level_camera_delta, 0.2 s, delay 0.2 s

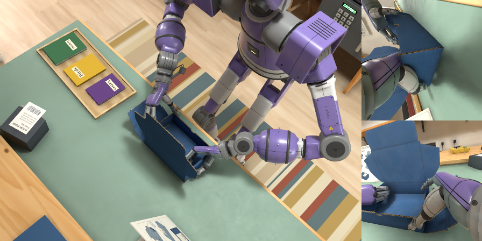R 42 1368 778, 37 70 -62, -77 -15 -62, 96, tips 16 -11 123, 21 96 126, 12 110 123, -12 92 121. L 142 1404 591, -49 56 -67, 76 -9 -64, 8, tips 13 -36 123, 21 -59 125, 4 -59 124, -12 -57 121. Base. Camera 2167, 6 87 50, 100 -7 0

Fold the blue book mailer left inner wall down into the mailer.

R501510501505500496487t500501500m492488503r500500500 L498498499507499515504t500502501i500497500m500497500r500498500
